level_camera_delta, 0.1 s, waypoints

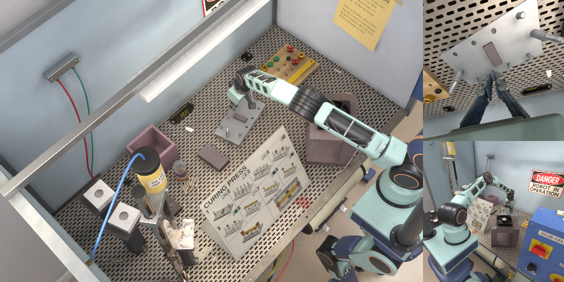R -60 1683 1167, -21 95 22, -70 1 -71, 8. Base. Camera 1746, -8 86 51, 100 9 0

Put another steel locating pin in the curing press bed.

R500514500500500500492 B500500500
